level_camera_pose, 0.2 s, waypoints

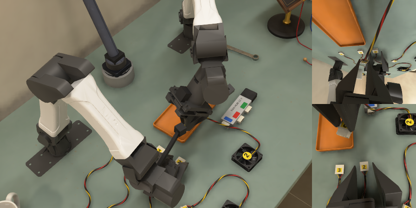R -23 951 581, 35 82 45, 84 -6 -54, 45. L 7 882 650, -54 80 -25, 44 1 -90, 22. Camera 968, -7 77 63, 100 9 0
R494738395535582545584494446045 L502720413446580475544501410022

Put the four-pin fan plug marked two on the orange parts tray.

R494738395533583545584495446045 L499714416442580485522498403012
